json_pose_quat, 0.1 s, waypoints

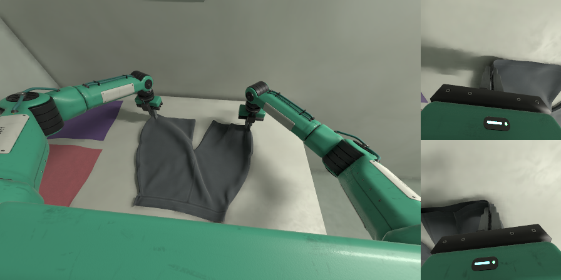R 688 -119 829, 0 0 -100, -4 -100 0, 4. L 710 355 830, -1 0 -100, -11 -99 0, 4. Base. Head 6 54. Camera 129 8 1483, 57 6 -82, 10 -100 0
{"right": {"position": [0.688, -0.119, 0.829], "rotation": [0.001, -1.000, 0.020, 0.000], "gripper": 0.004}, "left": {"position": [0.710, 0.355, 0.830], "rotation": [0.000, -0.999, 0.054, 0.004], "gripper": 0.004}, "base": [0.000, 0.000, 0.000], "head": [0.100, 0.950]}

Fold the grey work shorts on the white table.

{"right": {"position": [0.688, -0.133, 0.829], "rotation": [0.001, -0.998, 0.055, 0.000], "gripper": 0.001}, "left": {"position": [0.711, 0.367, 0.829], "rotation": [0.004, -1.000, 0.019, 0.006], "gripper": 0.005}, "head": [0.099, 0.949]}
